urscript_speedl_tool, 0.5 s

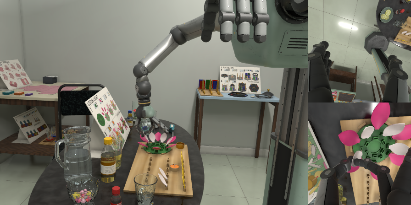R -23 444 1255, 10 100 -1, 99 -10 -6, 0, tips 0 -19 145, 23 101 130, 0 -5 135, -23 103 129. L 105 -20 427, 0 100 0, -13 0 99, 126, tips 0 76 145, 23 -74 147, 0 -74 147, -23 -74 147. Base. Camera 530, 1 22 98, 100 -3 0

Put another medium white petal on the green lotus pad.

speedl(in_tool([-0.002, 0.000, 0.003, 0.00, 0.00, 0.00]), a=5) # right
rq_move(255) # right
set_thumb([0.000, 0.000, 0.000]) # right
set_index([0.000, 0.000, 0.000]) # right
set_middle([0.000, 0.000, 0.000]) # right
set_ring([0.000, 0.000, 0.000]) # right
speedl(in_tool([-0.001, 0.000, 0.000, 0.00, 0.00, 0.00]), a=5) # left
rq_move(0) # left
set_thumb([0.000, 0.000, 0.000]) # left
set_index([0.000, 0.000, 0.000]) # left
set_middle([0.000, 0.000, 0.000]) # left
set_ring([0.000, 0.000, 0.000]) # left
set_base([0.000, 0.000, 0.000])
